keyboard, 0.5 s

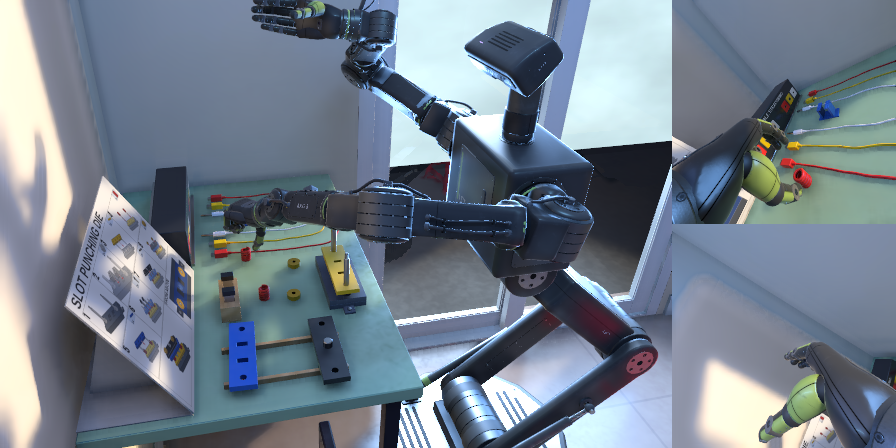R -116 251 1211, -72 -17 -67, -68 -2 73, 96, tips 15 -12 123, 21 106 124, 4 106 125, -13 107 122, -28 104 102. L -209 746 1164, -23 94 24, 69 33 -64, 61, tips 15 -9 125, 24 -85 126, 6 -84 125, -10 -40 66, -21 -39 60. Camera 815, 0 52 85, 100 0 0

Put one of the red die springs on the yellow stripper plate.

L> a2 f4 w1 e1 j1 x1
